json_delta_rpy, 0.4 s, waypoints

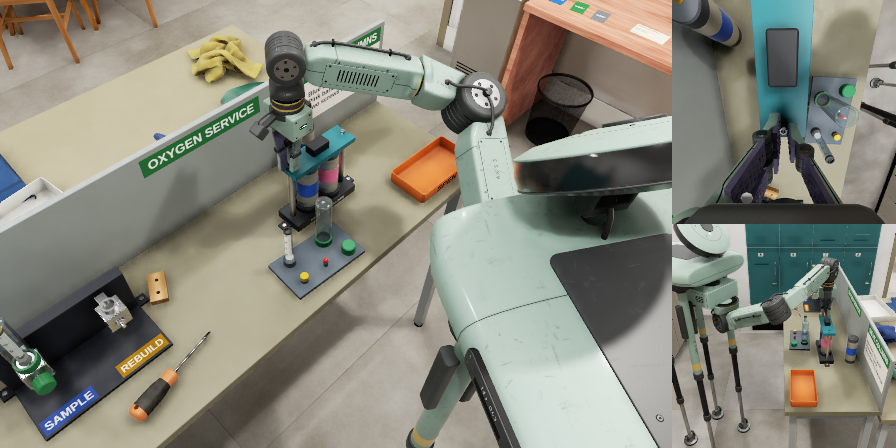R 616 299 192, 0 0 -100, -85 -52 0, 8. Base. Camera -168 407 961, 61 -16 -78, -23 -97 3

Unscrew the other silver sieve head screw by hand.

{"arm": {"position": {"x": 1.5, "y": -0.5, "z": 0.0}, "rotation": {"roll": 0.0, "pitch": 0.0, "yaw": 52.9}, "grip": 0.04}}
